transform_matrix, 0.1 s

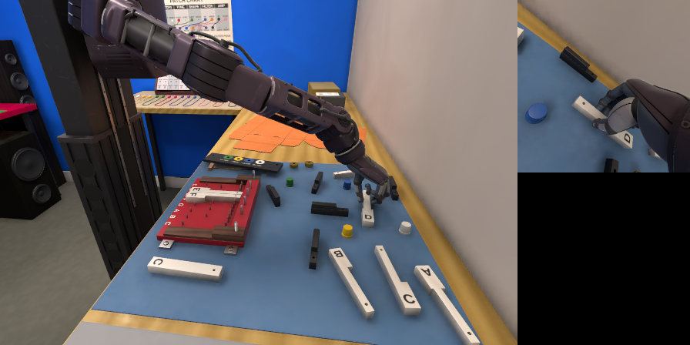R 656 -191 20, 0 0 -100, 99 -16 0, 12, tips 12 26 105, 20 51 106, 5 52 106, -8 33 55, -18 32 50. Base. Camera 487 -765 374, -13 88 -46, 99 14 -2
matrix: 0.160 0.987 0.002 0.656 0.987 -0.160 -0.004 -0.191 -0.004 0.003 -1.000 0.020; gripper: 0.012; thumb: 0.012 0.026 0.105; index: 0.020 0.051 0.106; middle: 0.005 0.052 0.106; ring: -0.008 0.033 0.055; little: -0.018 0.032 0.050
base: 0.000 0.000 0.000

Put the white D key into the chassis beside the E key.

matrix: 0.159 0.987 0.002 0.656 0.987 -0.159 -0.004 -0.191 -0.004 0.002 -1.000 0.020; gripper: 0.000; thumb: 0.014 0.042 0.100; index: 0.019 0.045 0.103; middle: 0.005 0.046 0.103; ring: -0.008 0.033 0.053; little: -0.018 0.033 0.048
